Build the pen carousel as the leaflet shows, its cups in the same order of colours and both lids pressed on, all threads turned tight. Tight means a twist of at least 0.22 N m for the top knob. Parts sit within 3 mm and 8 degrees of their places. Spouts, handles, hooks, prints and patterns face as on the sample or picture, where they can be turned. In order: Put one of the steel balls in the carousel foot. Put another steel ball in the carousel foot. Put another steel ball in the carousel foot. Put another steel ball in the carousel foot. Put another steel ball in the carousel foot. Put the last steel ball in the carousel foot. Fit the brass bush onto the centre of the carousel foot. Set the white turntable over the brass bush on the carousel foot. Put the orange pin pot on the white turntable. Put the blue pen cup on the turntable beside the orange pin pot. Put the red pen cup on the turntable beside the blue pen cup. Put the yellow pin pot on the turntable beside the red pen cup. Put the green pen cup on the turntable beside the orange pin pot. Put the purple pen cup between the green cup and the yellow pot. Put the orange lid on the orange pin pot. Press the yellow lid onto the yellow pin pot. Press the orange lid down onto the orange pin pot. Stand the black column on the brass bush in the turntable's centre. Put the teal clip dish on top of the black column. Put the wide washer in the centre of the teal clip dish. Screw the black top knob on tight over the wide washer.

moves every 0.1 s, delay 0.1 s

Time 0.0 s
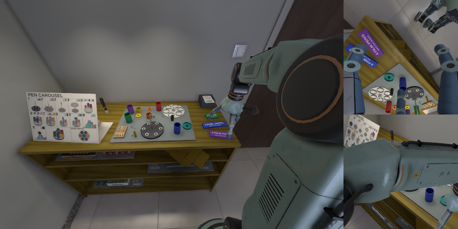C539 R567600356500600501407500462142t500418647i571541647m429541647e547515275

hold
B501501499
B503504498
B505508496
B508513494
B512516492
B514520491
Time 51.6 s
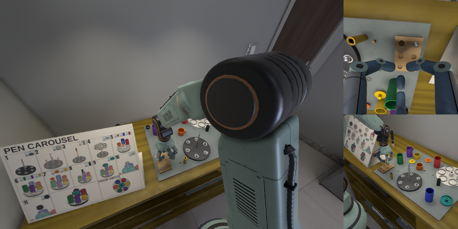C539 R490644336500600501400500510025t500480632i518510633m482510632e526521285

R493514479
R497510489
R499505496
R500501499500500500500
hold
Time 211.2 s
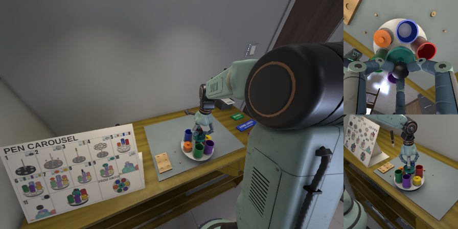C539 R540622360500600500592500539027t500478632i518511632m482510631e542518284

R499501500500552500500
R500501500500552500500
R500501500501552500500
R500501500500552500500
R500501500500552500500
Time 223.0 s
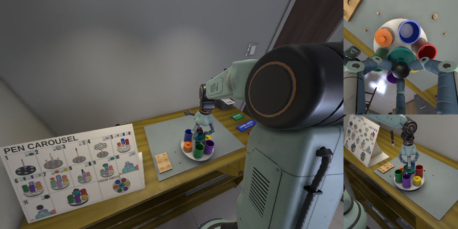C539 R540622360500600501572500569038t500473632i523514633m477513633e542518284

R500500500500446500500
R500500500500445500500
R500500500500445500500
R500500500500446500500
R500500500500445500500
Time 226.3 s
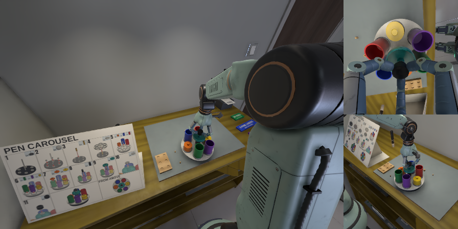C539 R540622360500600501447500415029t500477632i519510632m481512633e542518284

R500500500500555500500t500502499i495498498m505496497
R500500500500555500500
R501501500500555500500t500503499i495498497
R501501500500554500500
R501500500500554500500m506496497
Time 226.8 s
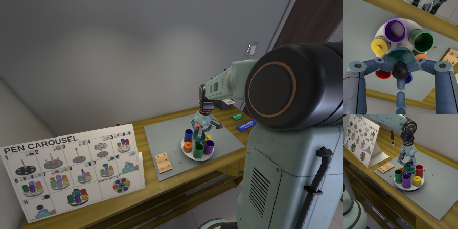C539 R540622360500600501400500501028t500477632i519510632m481511632e542518284

R501500500500555500500i495498498
R501500500500555501500
R500500500500555501500t500502499
R501500500500554500500
R501500500499555500500
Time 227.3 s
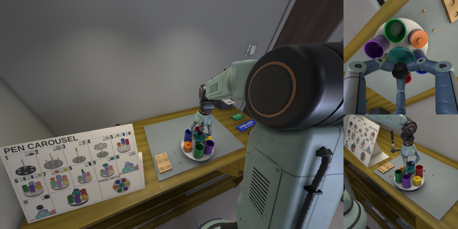C539 R540622360500600501440499580028t500477632i519511632m481511632e542518284

R500500500500555501500
R500501499500555501500
R501500499500554500500
R500500500500554500500
R500500499500554500500m505496497
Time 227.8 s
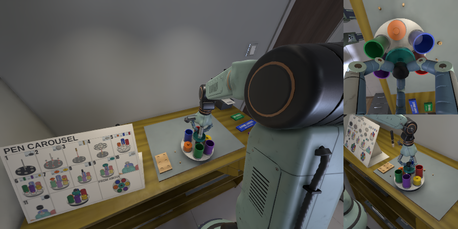C539 R540622360500600501536499593028t500477632i519510632m482511632e542518284

R500500499500555500500i494499497
R500500500500555500500
R500500500500555500500
R500500499500554500500
R500500499500554500500
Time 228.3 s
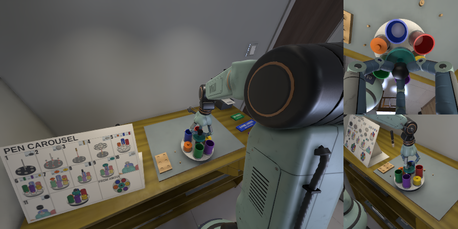C539 R540622360500600501599500517028t500477632i519511632m481511632e542518284

R500500500500554500500
R500500500500555500500
R499500500500555500500
R499500500500555500500
R500500500500555500500
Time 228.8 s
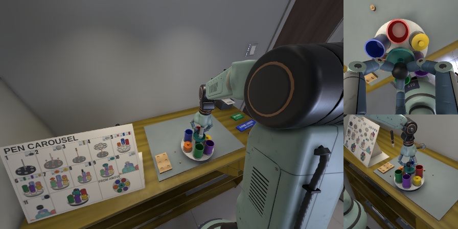C539 R540622360500600501566501425028t500477632i518511632m481511632e542518284

R500500500500543500500
R500500500500520500500
R500500500500505500500
Rt500501500i497499499m504498498
hold
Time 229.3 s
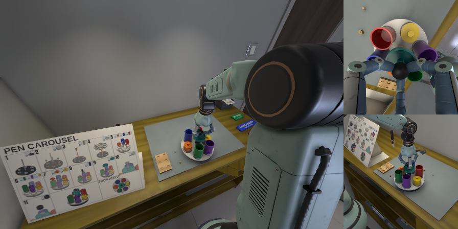C539 R540622360499600501523501403029t500477632i519511632m481511633e542518284

Ri498499500m502499499
Rt500500499i499500500m501500500
Rt500498500i502501500m498501500
Rt500496500i503502500m497502500
hold
Rt500499500i502501500m497501500
Ri502501500
Rm499501500
R500500500500496500500
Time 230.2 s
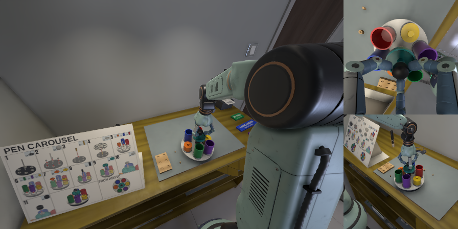C539 R540622360499600501523501403037t500473632i522513633m477513633e542518284

R500499500500489500500t500500501
R500499500500475500500
R500499500500459500500
R500499500500449500500
R500500500501446500500
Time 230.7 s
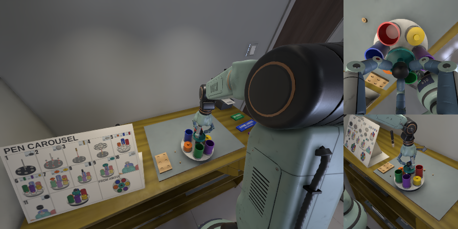C539 R540622360500600501557501418038t500473633i523513633m477514633e542518284

R500500500501446500500
R500500500500445500500
R500500500500445500500
R500500500500446500500
R500500500500446500500
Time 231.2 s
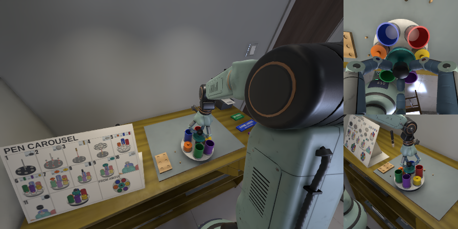C539 R540622360500600501600500505038t500473633i523513633m477514633e542518284

R500500500500445500500
R500500500500445500500
R500500500500446500500
R500500500500445500500
R500500500500445500500
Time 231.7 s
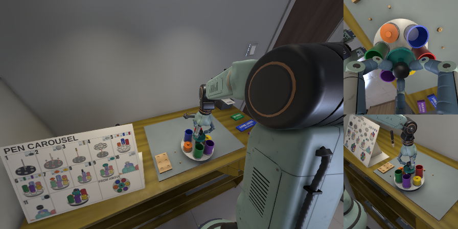C539 R540622360500600501548500587038t500473633i523513633m477514633e542518284

R500500501500445500500
R500500501500446500500
R500500500500446500500
R500500500500446500500
R500500500501445500500
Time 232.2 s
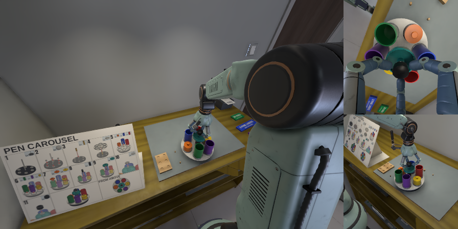C539 R540622360500600501451499587038t500473633i523513633m477514633e542518284

R500500500501446500500
R500500500500445500500
R500500500500445499500
R500500500500445499500
R500500500500445500500
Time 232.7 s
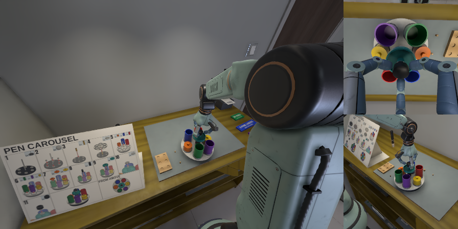C539 R540622360500600501400500504038t500473633i523513633m477514633e542518284

R500500500500446500500
R500500500500445500500
R500500500500445500500
R500500500500445500500
R500500500500458500500
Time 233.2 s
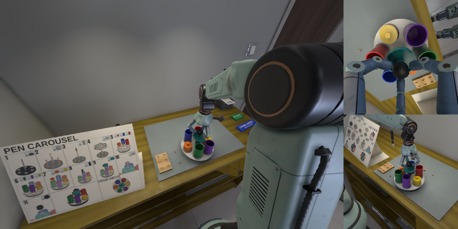C539 R540622360500600501445500416038t500473633i523513633m477514633e542518284

R500500500500479500500
hold
hold
Rt500505500i496497500m505497500
hold
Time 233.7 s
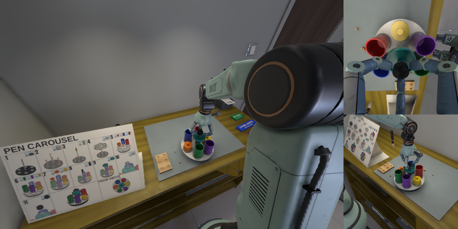C539 R540622360500600500481500402038t500473633i523513633m477514633e542518284

Rt500505500i496498500m505497500
Rt500498500m501500500
Rt500500498i497499498m503498497
Rt500503497i495497496m506496496
R500500500500501500500i494497497
R500500500500508500500
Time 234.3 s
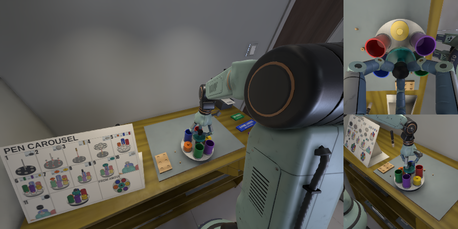C539 R540622360500600500480500402029t500477632i519511632m481511632e542518284

R500501500500517500500
R500501500500533500500
R500500500500547500500
R500500500500553500500t500502499
R500500500500555500500
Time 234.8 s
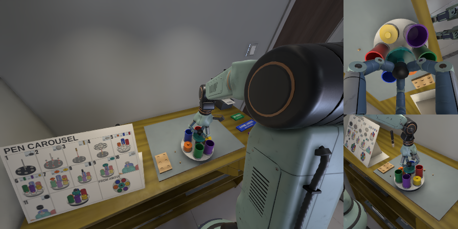C539 R540622360500600501424500435028t500477632i519511632m481511632e542518284

R501500500500555500500
R501501500500554500500
R500501500500555500500
R500500500500555500500
R501500500500555500500
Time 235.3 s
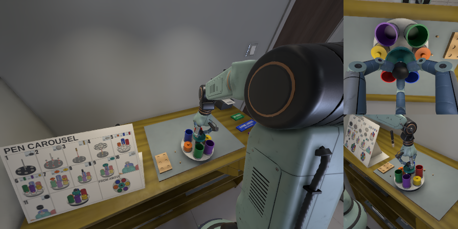C539 R540622360500600501405500531028t500477632i519511632m481511632e542518284

R501500500500555501500
R501500499500554501500
R501500499500555500500m505497497
R500500499500554500500
R500500499500555500500
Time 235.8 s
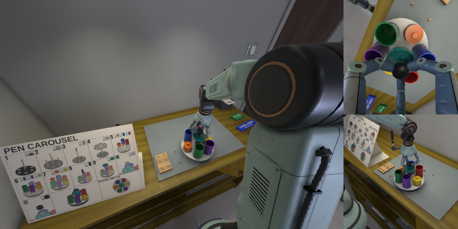C539 R540622360500600501477499597028t500477631i519511632m481511632e542518284

R501500499500555501500
R500500499500555501500
R500500499500554500500
R500500499500554500500
R500500499500554500500
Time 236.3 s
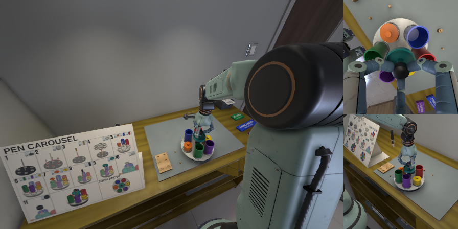C539 R540622360500600501563499577028t500477631i519511632m481511632e542518284

R500500499500555500500
R500500499500554500500i495498497
R500500499500555500500
R500500500500555501500
R500500500500554500500
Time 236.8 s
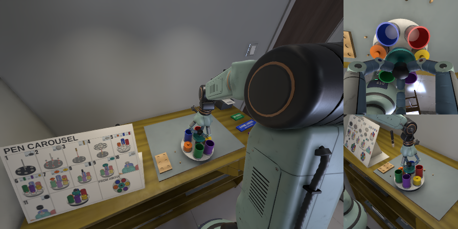C539 R540623360500600501599500486028t500477632i519511632m481511632e542518284

R500500500500555500500
R500500500500555500500
R500500500500554500500
R500500500500551500500
R500500500500532500500
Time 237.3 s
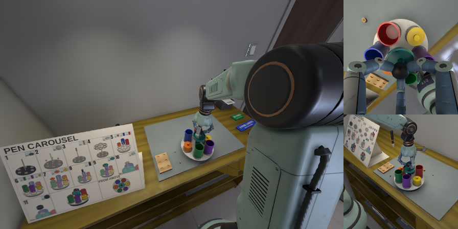C539 R540623360500600501541501409028t500477632i519510632m482511632e542518284

R500500500500512500500
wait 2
Ri496500498m503496498
Rt500501500i498500500m501499500
Rt500499500i501500500m499501500
Rt500497500i503502500m497502500
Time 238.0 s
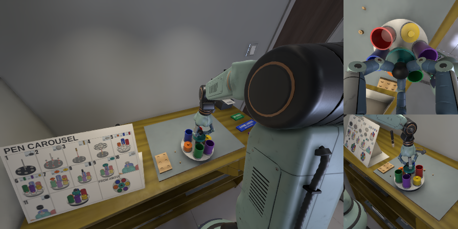C539 R540623360500600501523501403030t500476632i520510632m482513632e542518284

Rt500497500
hold
Ri501501500m498500500
Ri501502500m498500500
R500500500500499500500
R500499500500492500500t500500501i500501501
R500499500500483500500
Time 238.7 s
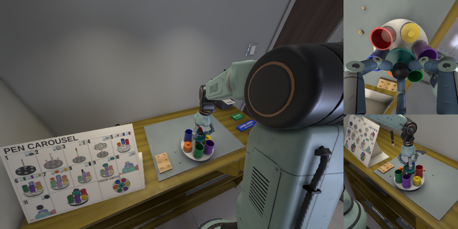C539 R540623360500600501523501403037t500473632i523513632m478514632e542518284

R500499500500467500500m499499500
R500499500500453500500
R500500500500447500500
R500500500500445500500
R500500500500445500500
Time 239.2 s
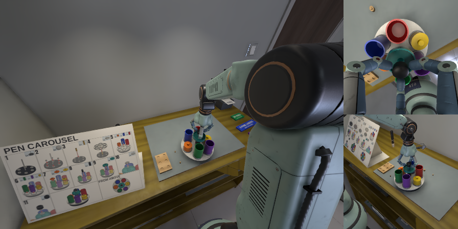C539 R540622360500600501578501438037t500473633i523513633m477513632e542518284

R500500500500446500500
R500500500500445500500
R500500500500445500500
R500500500500445500500
R500500500500445500500
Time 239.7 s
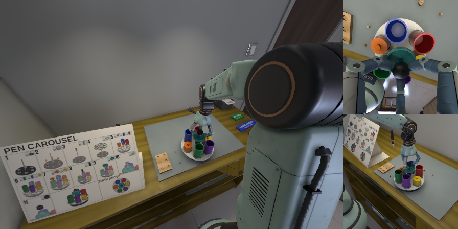C539 R540622360500600501594500534037t500473633i523513633m477513632e542518284

R500500500500445500500
R500500500500445500500
R500500500500446500500
R500500500500446500500
R500500500500445500500
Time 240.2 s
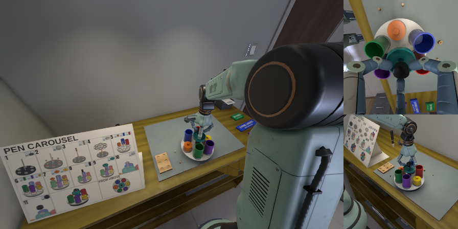C539 R540622360500600501510499599037t500473633i523513633m477513632e542518284

R500500500500445500500
R500500500500445500500
R500500500500446500500
R500500500500446500500
R500500500500446500500
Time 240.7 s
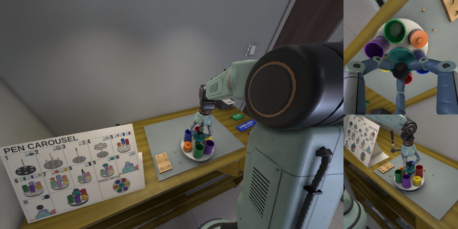C539 R540622360500600501427499568037t500473633i523513633m477513632e542518284

R500500500500445500500
R500500500500445500500
R500500500500446500500
R500500500501445500500
R500500500501445500500
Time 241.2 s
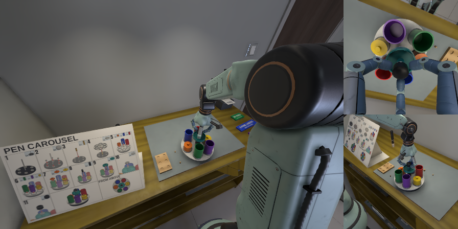C539 R540622360499600500404500473037t500473633i523513633m477513632e542518284

R500500500500445499500
R500500500500445499500
R500500500500449500500
R500500500500468500500
R500500500500489500500
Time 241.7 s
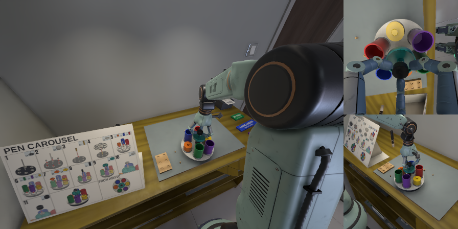C539 R540622360500600501471501404037t500473633i523513633m477513632e542518284

hold
hold
Rt500505500i495498500m504498500
hold
Rt500505500i495497500m504498500
Rt500499499m504498500
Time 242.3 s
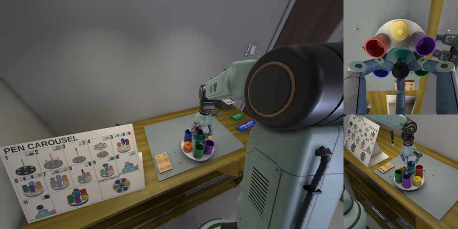C539 R540622360500600501481501402031t500477633i520512633m479512632e542518284

Rt500500498i498498498m502499499
Rt500503497i495497496m504497497
Rt500506497i492496495m507496495
Ri492496495
R500500500500501500500
R500502500500507500500t500503499i495497497m504498498
R500504501500516500500
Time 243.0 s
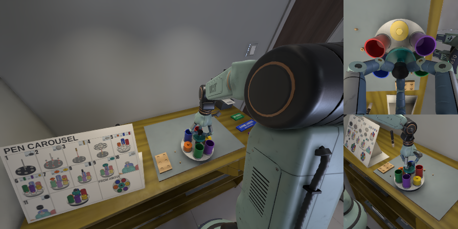C539 R540622360500600501479501402028t500477632i518511632m481511632e542518284

R501503501500528500500m504497498
R501502500500537500500i494497498m504496498
R500502500500541500500t500504498i493498497m504494497
R500502501500542500500i492499497m505492497
R500502501500542500500t500505498i491501497
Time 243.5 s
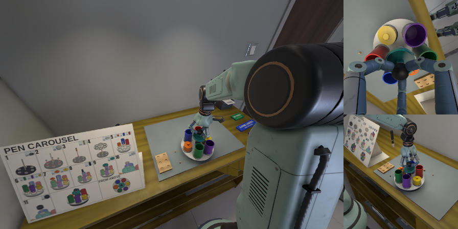C539 R540623360500600501428501431028t500477632i519507631m483514631e542518284

R500502501500542500500i491502497m504490496
R501501501500543500500i491502497m503489496
R501501501499540500500t500504498
R501501500499525500500
R501501501500510500500i490502497m503488496
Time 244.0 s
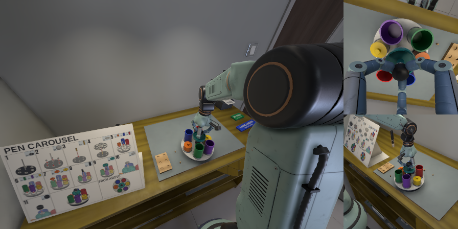C539 R540623360500600501400500497027t500478632i519508632m482514631e542518285

hold
hold
R501501501500508500500i489503496m504487495
R501501501500517500500t500505498m505487495
R501501501500528500500i488503496
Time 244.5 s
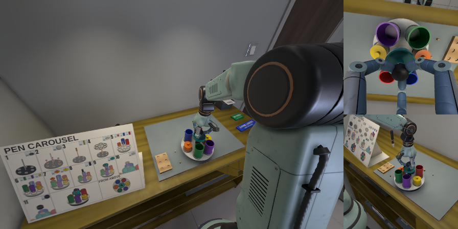C539 R540623360500600501400500508027t500478632i518509632m482513632e542518285

R501501500500537501500i490500496
R501501500500541501500
R501501500499539500500
R501501500499525500500
R501501500500510500500
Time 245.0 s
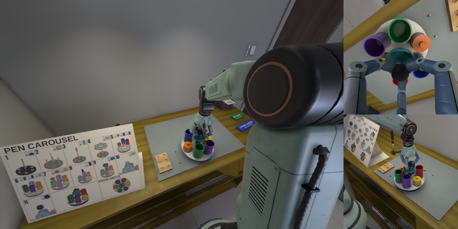C539 R540624360500600501426499567027t500478632i518510632m481510632e543518285

hold
hold
R501501500500508500500t500505497i488499495m507490494
R501500500500517500500t500506497i488499494m508490493
R501500500500528500500i487499494
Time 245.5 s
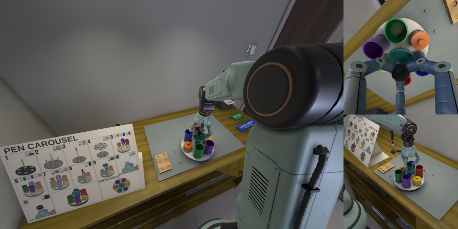C539 R540624360500600501436499577026t500478632i518510632m481510632e542518285

R501501500500537500500t500506497
R501500500500541501500m507488493
R501500500500539501500
R502500500500525500500
R501500498500510500500t500507496m505485493
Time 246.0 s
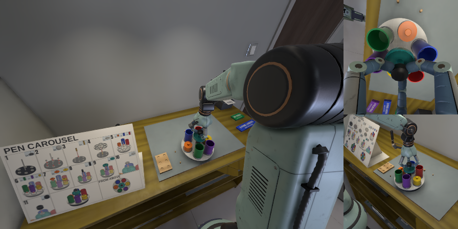C539 R540624360500600501489499599026t500478632i517510632m483512631e542518285

hold
R501500499
R501500499500502500500
R501500499500509500500t500507496i486499493m507486492
R501500499500517500500
R501500499500528500500
